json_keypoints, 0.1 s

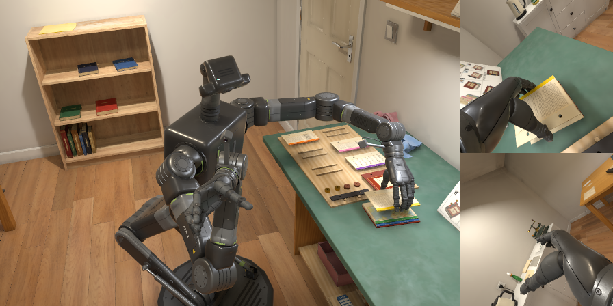R 381 -480 390, 78 -62 4, -62 -78 0, 96, tips 15 -12 123, 21 106 124, 4 106 125, -13 107 122, -28 104 102. L 640 167 65, -3 -2 -100, -59 81 0, 96, tips 15 12 123, 21 -106 124, 4 -104 125, -13 -104 121, -28 -98 106. Base. Camera 758 -1066 955, -44 74 -51, 88 48 -6
{"right": {"points": [287.4, -405.6, 385.9, 417.3, -435.1, 390.4, 344.9, -525.7, 390.4], "thumb": [14.9, -12.0, 123.1], "index": [21.1, 105.7, 124.2], "middle": [3.9, 106.2, 125.3], "ring": [-12.6, 106.7, 121.6], "little": [-28.1, 104.4, 102.2]}, "left": {"points": [643.4, 169.2, 185.0, 606.3, 214.0, 65.1, 674.3, 120.1, 65.0], "thumb": [15.4, 12.4, 123.0], "index": [21.1, -105.5, 124.3], "middle": [4.2, -103.9, 125.2], "ring": [-12.8, -104.1, 121.4], "little": [-27.9, -97.7, 105.8]}, "base": [0.0, 0.0, 0.000]}

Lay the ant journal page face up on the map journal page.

{"right": {"points": [287.3, -405.8, 385.7, 417.2, -435.3, 390.4, 344.7, -525.9, 390.4]}, "left": {"points": [643.3, 169.0, 180.8, 608.8, 210.5, 60.9, 671.8, 123.4, 60.8], "thumb": [15.4, 6.0, 124.8], "index": [21.1, -102.9, 125.2], "middle": [4.0, -100.2, 125.8], "ring": [-13.3, -103.2, 121.5], "little": [-27.9, -97.8, 106.1]}}
